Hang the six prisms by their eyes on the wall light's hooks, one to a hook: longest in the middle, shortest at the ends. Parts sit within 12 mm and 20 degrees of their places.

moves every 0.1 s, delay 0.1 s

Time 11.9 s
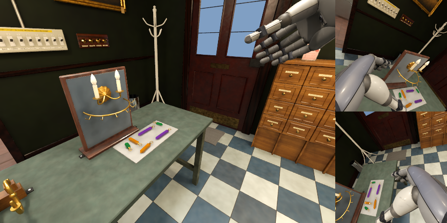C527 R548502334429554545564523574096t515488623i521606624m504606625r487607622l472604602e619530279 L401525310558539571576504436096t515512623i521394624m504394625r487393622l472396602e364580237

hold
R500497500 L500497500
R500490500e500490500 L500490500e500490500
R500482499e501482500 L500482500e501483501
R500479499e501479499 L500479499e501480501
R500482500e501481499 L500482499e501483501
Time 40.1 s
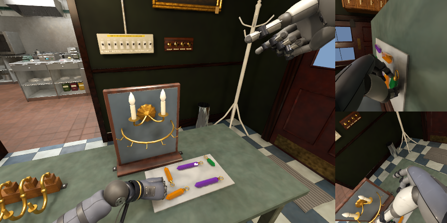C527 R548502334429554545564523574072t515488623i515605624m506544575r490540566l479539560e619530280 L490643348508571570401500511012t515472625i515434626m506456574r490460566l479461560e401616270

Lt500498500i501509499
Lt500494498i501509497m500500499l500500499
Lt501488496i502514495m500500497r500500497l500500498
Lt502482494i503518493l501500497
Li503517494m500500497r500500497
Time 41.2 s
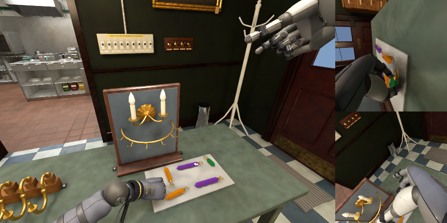C527 R548502334429554545564523574072t515488623i515605624m506544575r490540566l479539560e619530280 L490643348508571570401500511008t515470624i515439626m507456567r490460559l479461554e401616270

hold
Lm500500497r500499498
hold
Lm500499498r499499499l500499499
hold
hold
Lr500498499l500499499
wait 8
L500489501
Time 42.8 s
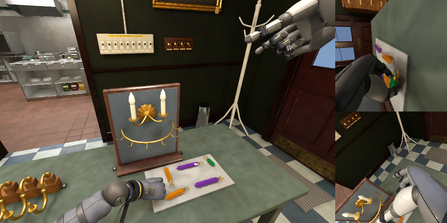C527 R548502334429554545564523574072t515488623i515605624m506544575r490540566l479539560e619530280 L490643348508571570401500511008t515470624i515439626m507455563r490457556l478458551e401616270

L499476500499499500500
L495466497496496497500t501486496i502515495
L489461492491492493500t501491498i501510497
L479461487484485489500t501493498i501508498
L471466483480478485500t501492498m500500501r500500501l500500501
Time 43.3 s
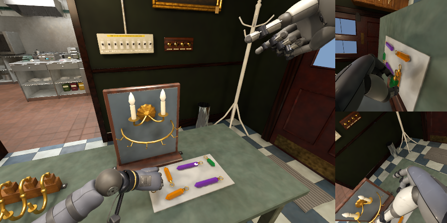C527 R548502334428554545564523574072t515488623i515605624m506544575r490540566l479539560e619530279 L486627346507577563400508501009t515471624i515439626m507455563r490457556l478458551e399613272

L469471484479475483500t501490497i502510497
L470475488480473483500t501488497i502512497
L471478492481472484500t501487497i502513496r500500499l501500500
L472480495482471484500t501486496i502515495m500500499e494505487
L473482498484471482500t501484495i502516494
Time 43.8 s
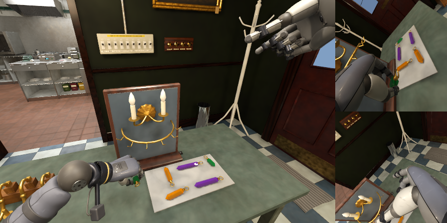C527 R548502334428554545564523574072t515488623i515605624m506544575r490540566l479539560e619530280 L468612337512594532424529442009t515470624i515439626m507455563r490457556l478458551e391612263

L474483501486470482500t502483495i503517494
L476485503486470482500t501485496i502514496
L477486506487470481500i502515495
L478486510489470481500t502483495i503517494
L480487513490470480500t502485496i503515495
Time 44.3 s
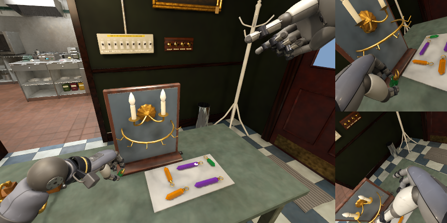C527 R548502334429554545564523574072t515488623i515605624m506544575r490540566l479539560e619530280 L455604339532593520480527406009t515470624i515439626m507455563r490457556l478458551e391615260

L482488517492470479500t502483495i503517494
L483489521493470480500
L485489523494471480500
L487489524495473481500
L490491521497476484500
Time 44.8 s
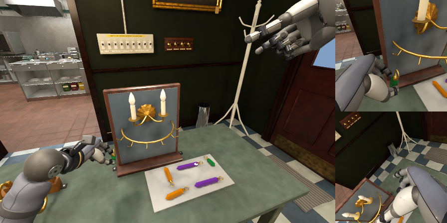C527 R548502334429554545564523574072t515488623i515605624m506544575r490540566l479539560e619530279 L447597351552579533541510409008t515470624i516439626m507455563r490457556l478458551e402620265

L493493518498481487500
L495494513499486491500t501486496i502514495
L496495509500491494500t501491497i501509497l500500499
L498498504500496497500t501492498i501508498
Lm500500501r500500501l500500501
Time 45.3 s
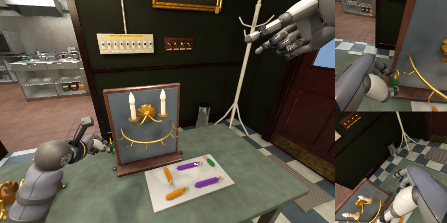C527 R548502334429554545564523574072t515488623i515605624m506544575r490540566l479539560e619530279 L444594358556571544562500421009t515471624i515438626m507455563r490457556l478458551e408621269

hold
hold
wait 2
L500501499
hold
hold
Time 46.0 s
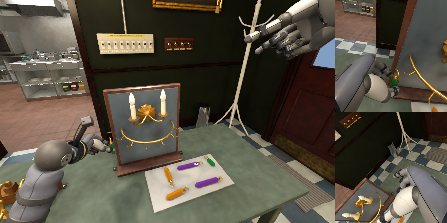C527 R548502334429554545564523574072t515488623i515605624m506544575r490540566l479539560e619530280 L444594358556571544562500421009t515471624i515438626m507455563r490457557l478458552e408621269

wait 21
L504501504
L508502508
L510503509
L509503508
L509505506
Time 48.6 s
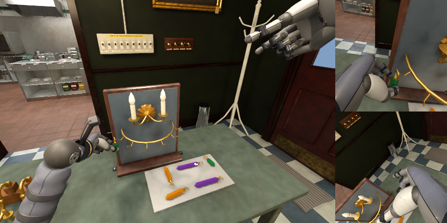C527 R548502334429554545564523574072t515488623i515605624m506544575r490540566l479539560e619530279 L447595361556571544562500421009t515471624i515438626m507455563r490457557l478458552e410621271

L508507505
L506508505
L505507504
L503505503
L502503501
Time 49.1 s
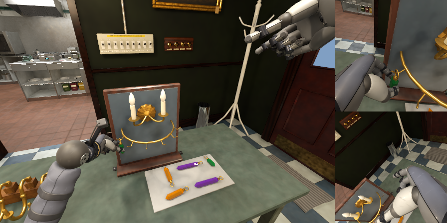C527 R548502334429554545564523574072t515488623i515605624m506544575r490540566l479539560e619530279 L451599364556571544562500421009t515471624i515438626m507455563r490457557l478458552e413622272

L501502500
hold
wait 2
Lt501494499i501506498m500500501
L500501500t500498500i500502500m500500501
Lt500501500i500499500m500500499
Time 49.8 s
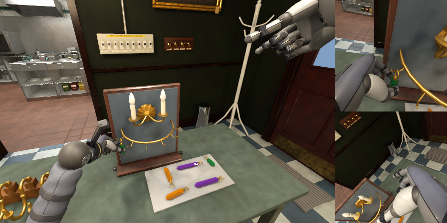C527 R548502334429554545564523574072t515488623i515605624m506544575r490540566l479539560e619530279 L452600364556571544562500421010t515471624i515438626m507455564r490457557l478458552e414623271

Lt500502500i500498500m500500499
Lt500504500i500497500
Lt500504500i499495500m500500501
Lt500506500i499492500m500500502r500502503l500502503
Lt500503500i500494499m499501507r500501503l500501503
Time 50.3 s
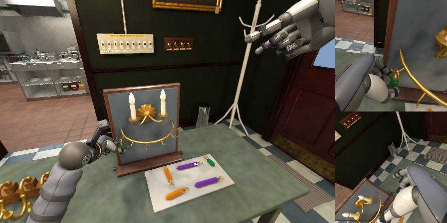C527 R548502334429554545564523574072t515488623i515605624m506544575r490540566l479539560e619530280 L452600364556571544562500421017t515475625i515433626m507455564r490457557l478458552e414623271

Lm499501504r500503504l501502505
Lm499500506r500501506l500500503
Lm500500502l500500502
Li500501500m500500502l500500502
Li500501500m500500502r500500502
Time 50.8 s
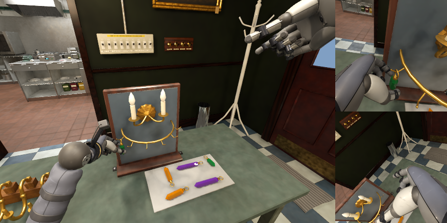C527 R548502334429554545564523574072t515488623i515605624m506544575r490540566l479539560e619530280 L452600364556571544562500421021t515478625i515428625m506456570r490460565l478460557e414623271

hold
Lm500500502l501500501
Lm500500502
Lm500500502l501501501
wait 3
R496508505498503503500t500507502i500487502 L492500494
R491517511496507507500t500512502i500483502 L483500486
